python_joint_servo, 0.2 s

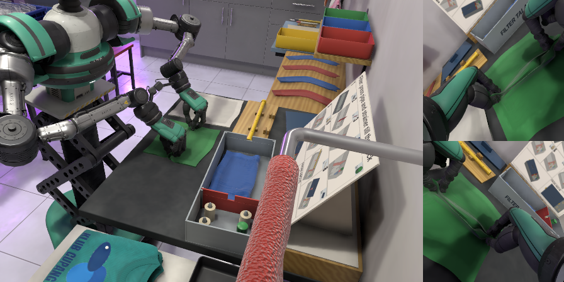R joints 66 46 -77 124 34 -72 61, 453 -53 18, 1 2 -100, 95 31 1, 4, tips 16 28 124, 23 46 124, 5 48 125, -10 41 57, -22 41 52. L joints 77 57 -90 132 32 -74 79, 434 117 18, 2 -1 -100, -100 8 -2, 1, tips 15 -32 125, 25 -46 124, 6 -50 126, -10 -41 57, -21 -41 52. Torso joints 225. Base. Camera 909 -796 664, -33 75 -57, 90 43 4
right.servo_j([1.153, 0.809, -1.350, 2.163, 0.585, -1.250, 1.065])
right.gripper.move(0.004)
right.move_thumb(0.016, 0.028, 0.124)
right.move_index(0.023, 0.046, 0.124)
right.move_middle(0.005, 0.048, 0.125)
right.move_ring(-0.010, 0.041, 0.057)
right.move_little(-0.022, 0.041, 0.052)
left.servo_j([1.338, 0.998, -1.574, 2.304, 0.550, -1.287, 1.378])
left.gripper.move(0.001)
left.move_thumb(0.015, -0.032, 0.125)
left.move_index(0.025, -0.046, 0.124)
left.move_middle(0.006, -0.050, 0.126)
left.move_ring(-0.010, -0.041, 0.057)
left.move_little(-0.021, -0.041, 0.052)
torso.move(0.225)
base.move(0.000, 0.000, 0.000)

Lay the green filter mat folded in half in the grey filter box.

right.servo_j([1.152, 0.813, -1.351, 2.162, 0.586, -1.251, 1.063])
right.gripper.move(0.000)
right.move_thumb(0.017, 0.049, 0.118)
right.move_index(0.021, 0.039, 0.121)
right.move_middle(0.005, 0.039, 0.121)
right.move_ring(-0.011, 0.042, 0.056)
right.move_little(-0.021, 0.041, 0.051)
left.servo_j([1.336, 0.999, -1.577, 2.303, 0.549, -1.288, 1.377])
left.gripper.move(0.000)
left.move_thumb(0.016, -0.052, 0.118)
left.move_index(0.021, -0.039, 0.121)
left.move_middle(0.005, -0.040, 0.121)
left.move_ring(-0.011, -0.043, 0.056)
left.move_little(-0.021, -0.042, 0.051)
